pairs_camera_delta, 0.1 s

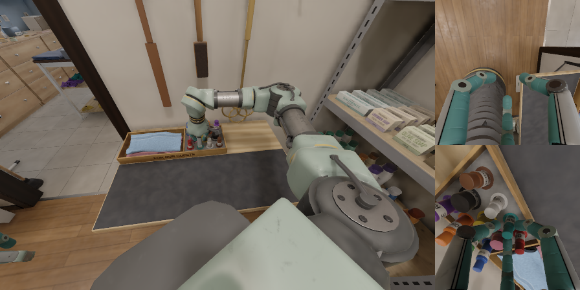R -83 -21 680, -4 53 85, -80 49 -35, 28, tips 0 -22 147, 19 11 147, -19 11 146. L -458 247 315, -11 58 81, -58 -70 42, 48, tips 0 32 147, 27 -16 147, -28 -16 147. Base. Head -36 46. Camera 545, 0 -69 -72

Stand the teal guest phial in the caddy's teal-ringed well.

R: position x=+0 y=-9 z=-9 grip=+1 thumb thumb_x=+0 thumb_y=+0 thumb_z=+0 index index_x=-1 index_y=-1 index_z=+0 middle middle_x=+0 middle_y=+0 middle_z=+0 | L: grip=+1 thumb thumb_x=+0 thumb_y=+0 thumb_z=+0 index index_x=+0 index_y=+0 index_z=+0 middle middle_x=+1 middle_y=+1 middle_z=+0 | base forward=+0 left=+0 turn_left=+0.0
